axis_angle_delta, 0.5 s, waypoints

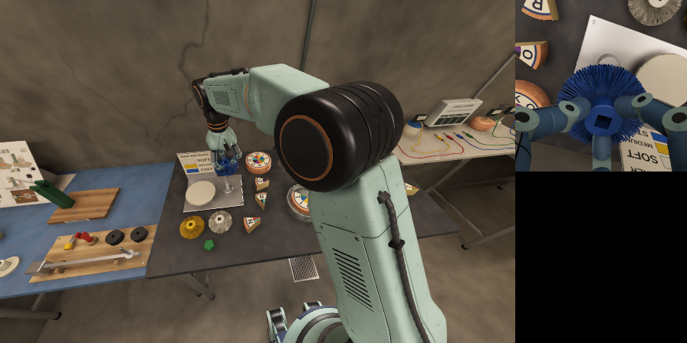R 509 246 196, 3 -1 -100, 21 98 0, 26, tips 0 -19 146, 18 11 146, -20 12 146. Base. Camera 52 199 628, 67 -10 -73, -15 -99 0

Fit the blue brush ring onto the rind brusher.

position: 0.1 1.1 -2.0; rotation: 0.33 0.82 0.47 2.1; gripper: 1.2; thumb: 0.0 2.6 -1.6; index: -3.3 -1.9 -2.5; middle: 3.3 -1.9 -2.4
base: 0.0 0.0 0.0
